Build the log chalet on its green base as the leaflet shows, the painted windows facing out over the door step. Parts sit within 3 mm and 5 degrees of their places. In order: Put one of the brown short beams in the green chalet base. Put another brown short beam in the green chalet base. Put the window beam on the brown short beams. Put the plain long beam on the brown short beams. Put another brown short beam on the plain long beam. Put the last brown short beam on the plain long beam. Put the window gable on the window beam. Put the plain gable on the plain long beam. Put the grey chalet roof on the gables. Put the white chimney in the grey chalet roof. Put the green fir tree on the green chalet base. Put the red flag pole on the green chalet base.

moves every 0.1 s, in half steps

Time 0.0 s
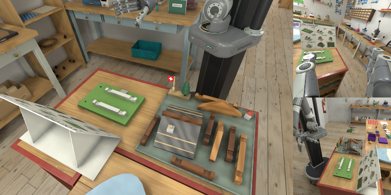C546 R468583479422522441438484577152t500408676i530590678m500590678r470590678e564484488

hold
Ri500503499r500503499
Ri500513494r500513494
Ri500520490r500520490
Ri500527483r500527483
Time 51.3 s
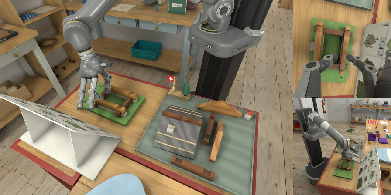C546 R445633385519596480465488407027t500474676i530624657m500524678r470624657e500531458

R602474489503466504500
R606480491505464503500
R606486491505464503500
R605492489503464504500
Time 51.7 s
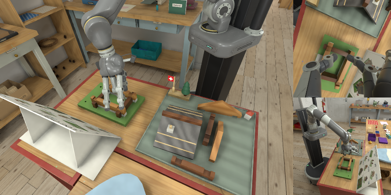C546 R468630383519597487491489401027t500474676i530624657m500524678r470624657e509517459

R607494487503464504500
R605494487503464504500
R603496485503464504500
R603500485503464504500
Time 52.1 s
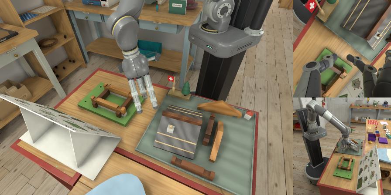C546 R491629380518598494519490402027t500474676i530624657m500524678r470624657e518509457

R603502485501464504500e529476490
R601502483501464504500e527480490
R601504483501464506500
R600506479499464506500
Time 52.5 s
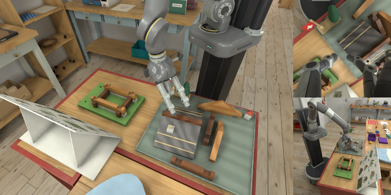C546 R514630376515599499546492411027t500474676i530624657m500524678r470624657e525504454

R600508479499464504500
R598510480499464504500
R598512478499464504500
R600514475497464505500
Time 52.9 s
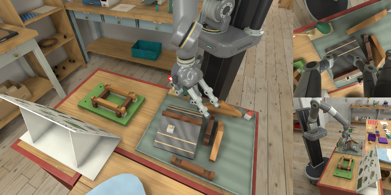C546 R536632371511599501569494428027t500474676i530624657m500524678r470624657e531501448

R598518476497464505500
R598520476497464505500
R591524475496466503500
R581528476496470503500
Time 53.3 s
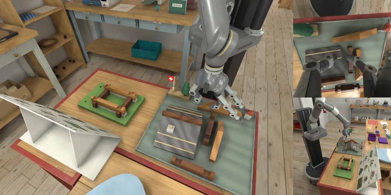C546 R556637366507600502586495448027t500474676i530624657m500524678r470624657e536502438

R562532483498478502500
R539532490498486500500
R520524495
R506510499498498498500
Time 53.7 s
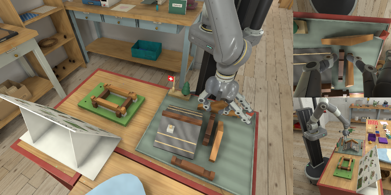C546 R564643363506600501590495457027t500474676i530624657m500524678r470624657e537506431

hold
R500498500
hold
R500500500
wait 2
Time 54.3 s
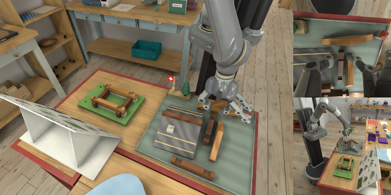C546 R564643363507600501590494457027t500474676i530624657m500524678r470624657e537506431

R500518500
R500536500
R498538498
R498530500
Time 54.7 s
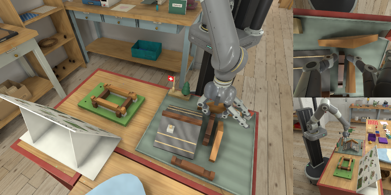C546 R564650363507600501590494457027t500474676i530624657m500524678r470624657e536509427

R500516500
hold
hold
hold
Rt500505500m500495500
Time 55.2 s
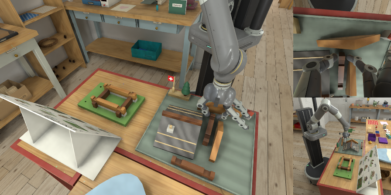C546 R564651363507600501590494457026t500474676i530624657m500524678r470624657e536510426

hold
Rm500495500
Rt500505500m500495500
Rt500499500m500499500
Rt500507498i500497502m500489496r500499501
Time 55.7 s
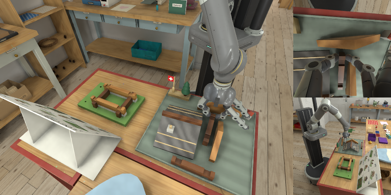C546 R564651363507600501590494457018t500478676i530624657m500519678r470624657e536510426

Rt500514494i500494505m500478490r500495504
Rt500521491i500492506m500470485r500491507
Ri500492506r500492506
Ri500492506m500470486r500492506
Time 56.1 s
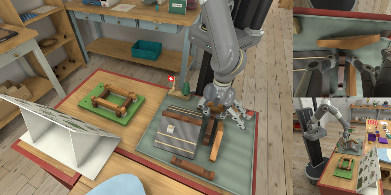C546 R564651363507600501590494457013t500480675i530615664m500517677r470616664e536510426

Ri500492505r500492505
Ri500492505r500492505
Ri500492505r500492505
R500496502i500493504r500492505
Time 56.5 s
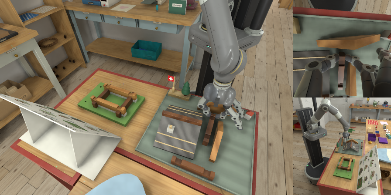C546 R564651363507600501590494457013t500480675i530606670m500517677r470606670e536510426

R500486502i500494504r500492505
R500476500i500494504r500492504
R500470500i500494503r500494503
R498464500i500493503r500496502
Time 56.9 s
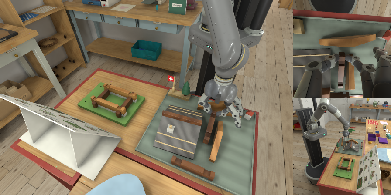C546 R564646363507600501590494457013t500480675i530598674m500517677r470597675e537508429

R500458500r500497501
R500466500e501488518
R500484500
hold
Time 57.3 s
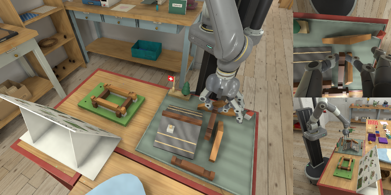C546 R563640363507600501590494457013t500480675i530595676m500517677r470595676e537505433

hold
hold
R500482500
R498464500
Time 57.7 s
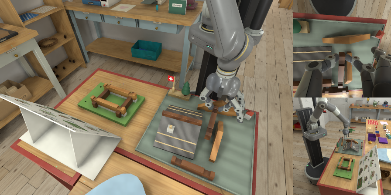C546 R564638363507600501590494457013t500480675i530595676m500517677r470595676e537504433

R491446505
R481436509
R458432516
R439434523
